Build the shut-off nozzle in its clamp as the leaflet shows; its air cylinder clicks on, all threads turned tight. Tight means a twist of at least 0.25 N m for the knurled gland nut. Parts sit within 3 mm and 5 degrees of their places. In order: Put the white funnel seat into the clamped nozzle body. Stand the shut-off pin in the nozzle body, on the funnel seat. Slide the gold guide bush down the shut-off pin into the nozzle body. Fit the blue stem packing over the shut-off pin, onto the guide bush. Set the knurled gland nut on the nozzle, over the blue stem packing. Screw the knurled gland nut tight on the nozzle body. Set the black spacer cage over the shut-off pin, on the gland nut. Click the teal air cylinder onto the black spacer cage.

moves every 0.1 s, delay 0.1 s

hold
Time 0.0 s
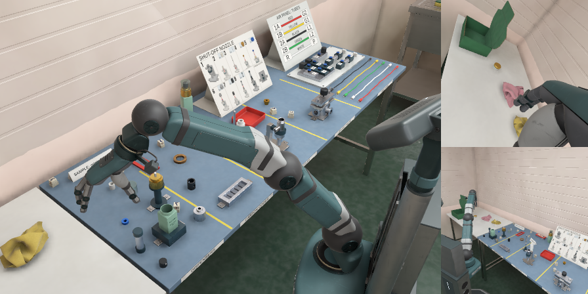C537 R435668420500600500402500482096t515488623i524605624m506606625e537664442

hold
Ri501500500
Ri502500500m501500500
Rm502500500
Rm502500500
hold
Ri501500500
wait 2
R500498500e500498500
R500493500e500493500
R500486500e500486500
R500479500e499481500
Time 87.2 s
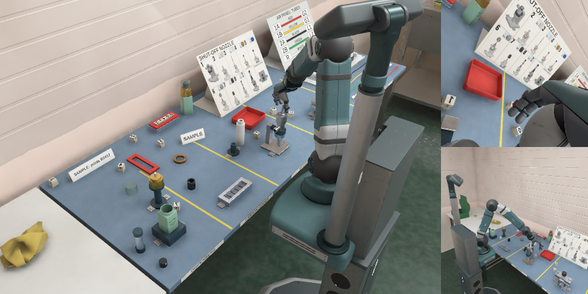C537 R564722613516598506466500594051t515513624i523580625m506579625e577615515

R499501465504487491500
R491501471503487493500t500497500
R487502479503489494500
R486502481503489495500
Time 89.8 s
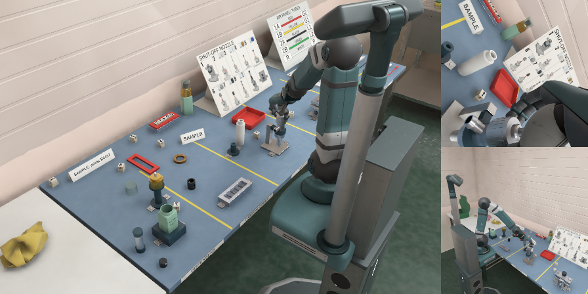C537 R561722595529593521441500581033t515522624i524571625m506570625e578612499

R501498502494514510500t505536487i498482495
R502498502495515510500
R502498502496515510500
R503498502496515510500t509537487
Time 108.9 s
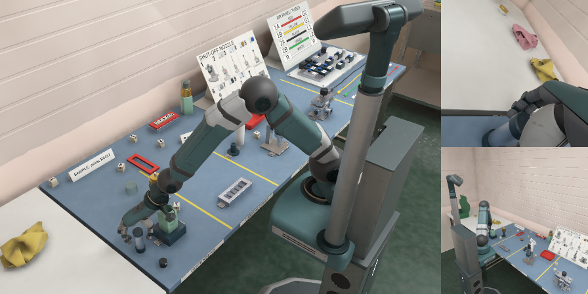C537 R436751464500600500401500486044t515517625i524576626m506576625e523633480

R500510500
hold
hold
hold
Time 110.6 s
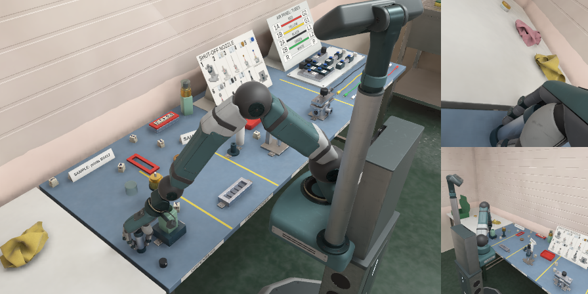C537 R436756464500600500401500486018t515526625i524560626m506560626e520636480

Rt501516497i499493498m500498498
Rt501519495i498492497m500496497
Ri498491497
R500495500t502516496m500493497
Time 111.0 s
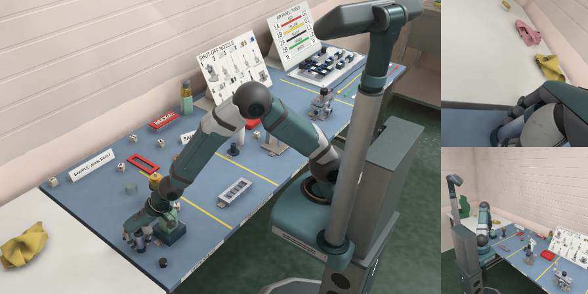C537 R436756464500600500401500486016t514529624i524559626m506560625e520636480

R500485500i498490497
R501471502
R503457504t503517495
R507448507500501500500t503519494i498489496m499492496
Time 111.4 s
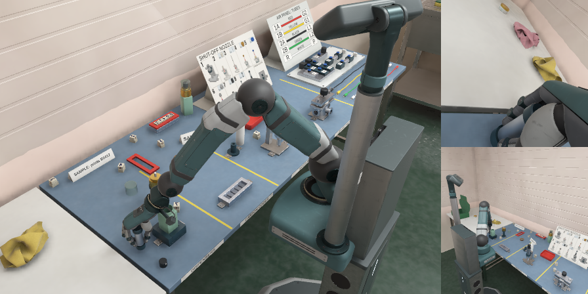C537 R436751464500600500401500486015t514529625i524559626m507560625e523633480

R511446511500502500500t503521493i498488496m499491496
R515448516500503500500
R519452521500504500500
R523456525500505499500
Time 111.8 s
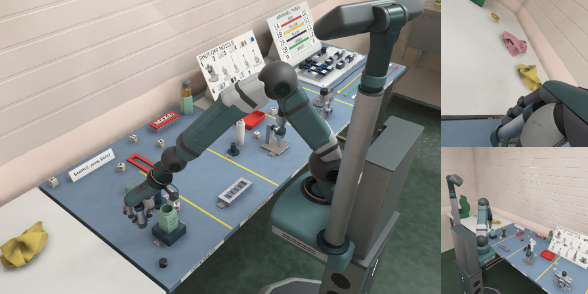C537 R440729468499600500401499488015t514529624i525559626m506560625e538622483

R527460529500506499500
R530465533500507499500
R532469536500507500500
R533473538500508500500
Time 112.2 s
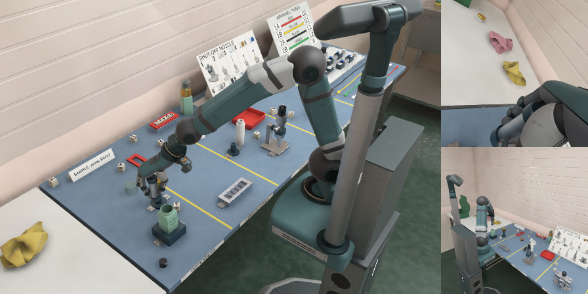C537 R449714478500600500400500495014t514530624i525559626m506560625e556614487

R535477540500509499500
R536481541500510499500
R536484543501511499500t504520493i496487495
R534486546501512499500
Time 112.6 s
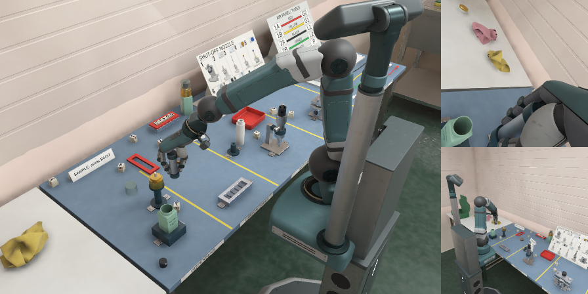C537 R466702494499600499400499509014t514530624i525559626m506560625e574611489

R531488549501513499500
R526490552501514500500
R523492555500515500500
R522494556500516499500
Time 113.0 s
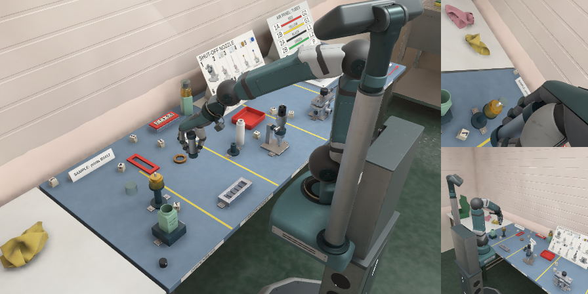C537 R479697513499600500404499527015t515529624i524559626m506559625e586611487

R524496556500516499500
R528497554501516499500
R532497553501516500500
R535498551501516500500
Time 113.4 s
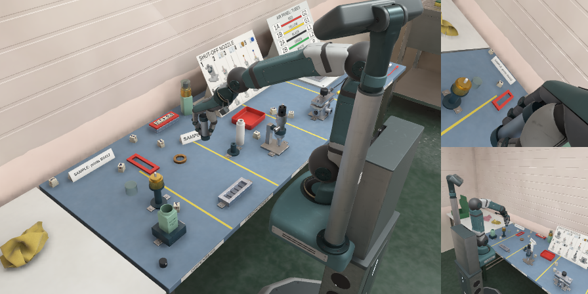C537 R488695533500600499412500548015t515529624i524559626m506559625e588611484

R537500549501516500500
R539501548501516499500
R540500547500516499500
R541500546500517499500
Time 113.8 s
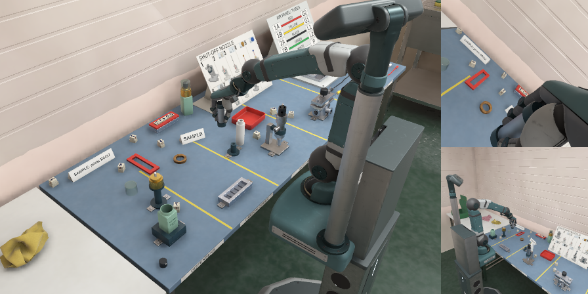C537 R503695552500600500426500567015t515529624i524559626m506559625e589612480

R543500545501517500500
R545500544501516500500
R547500542501516499500
R548500539500516499500
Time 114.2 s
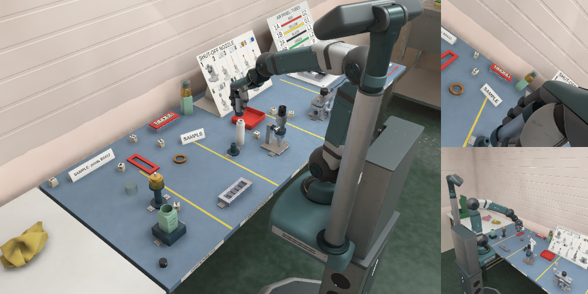C537 R519695569499600500443500582015t515529624i524559626m506559625e586612479

R550501536500516499500
R553500533501516500500
R554500530501516500500
R554501529501516499500
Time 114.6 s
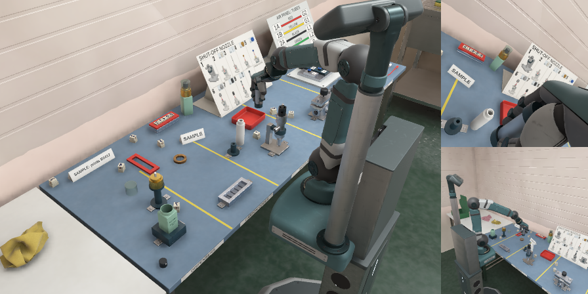C537 R535695581500600499461501592015t515529624i524559626m506559625e583611480

R553502530500515499500
R544506527500512499500
R530512519501508499500
R517513510
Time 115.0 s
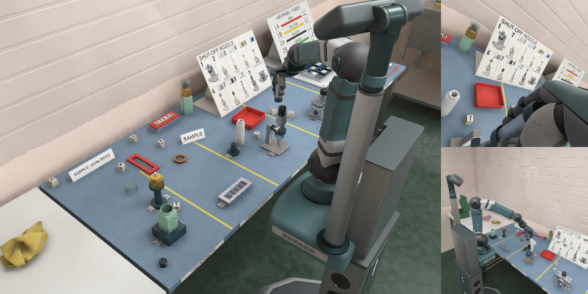C537 R557695593500600499483501599015t515529624i524559626m506559625e581611484

hold
hold
Rt502520494
hold
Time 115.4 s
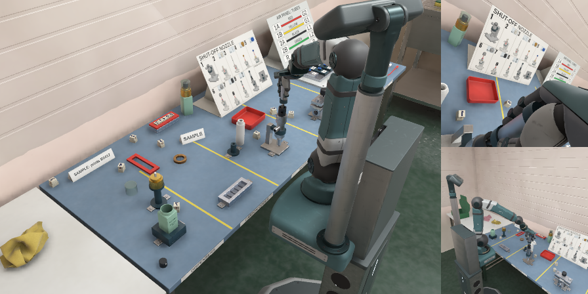C537 R561699595500600500486500599015t515529624i524559626m506559625e580611487

R501501500500501501500
R501502500501503502500
R501502500502504503500
R501502500502504503500
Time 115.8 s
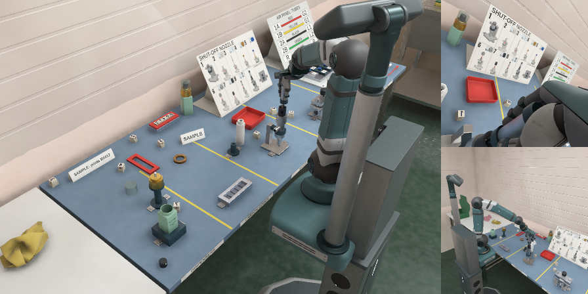C537 R562699595499600501488499599015t514529624i524559626m506559625e580611487

R501504500502503503500
R500507501
R500509500
R500510500500500500500
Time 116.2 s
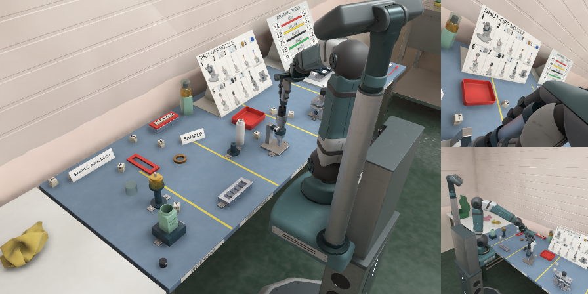C537 R562701595496600504492496600015t514529624i524559626m506559625e580611486

R500508500
hold
hold
hold
